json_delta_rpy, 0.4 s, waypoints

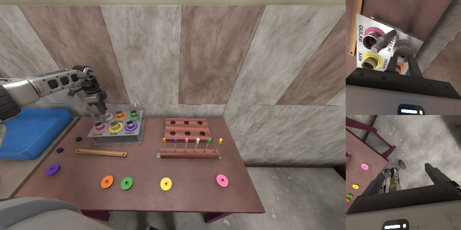R 270 -400 1053, 0 0 -100, -34 -94 0, 110. L 477 525 929, 0 0 -100, 88 47 0, 28. Base. Camera 120 23 1341, 70 21 -68, 28 -96 0

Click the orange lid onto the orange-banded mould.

{"right": {"position": {"x": 0.0, "y": 0.0, "z": -0.1}, "rotation": {"roll": -0.1, "pitch": -0.1, "yaw": 0.6}}, "left": {"position": {"x": -35.3, "y": -24.5, "z": 34.0}, "rotation": {"roll": -0.1, "pitch": 0.2, "yaw": -0.2}}}
